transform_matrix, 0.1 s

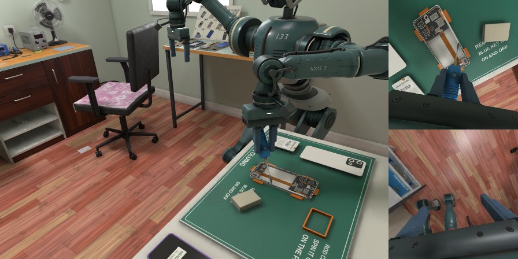R 398 -252 193, 0 0 -100, 0 -100 0, 110. L 501 364 85, 4 9 -99, 92 -40 0, 29. Base. Camera 967 781 492, -45 -75 -49, -84 54 -5
right matrix: 1.000 -0.001 0.001 0.398 -0.001 -1.000 0.002 -0.252 0.001 -0.002 -1.000 0.193; gripper: 0.110
left matrix: 0.399 0.916 0.040 0.501 0.911 -0.401 0.092 0.364 0.101 0.000 -0.995 0.085; gripper: 0.029
base: 0.000 0.000 0.000

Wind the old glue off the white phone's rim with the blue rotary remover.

right matrix: 1.000 -0.001 0.001 0.398 -0.001 -1.000 0.001 -0.251 0.001 -0.001 -1.000 0.193
left matrix: 0.398 0.917 0.036 0.503 0.913 -0.400 0.083 0.358 0.091 -0.001 -0.996 0.084; gripper: 0.000
